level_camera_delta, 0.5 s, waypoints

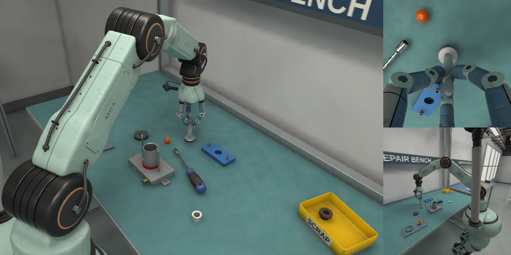R 12 642 1015, 0 100 0, 77 0 64, 11, tips 0 -12 146, 13 8 146, -11 6 146. Base. Camera 1591, 2 55 83, 100 -3 0

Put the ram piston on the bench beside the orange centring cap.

R500500500500500500528t500481500i516509500m484509500
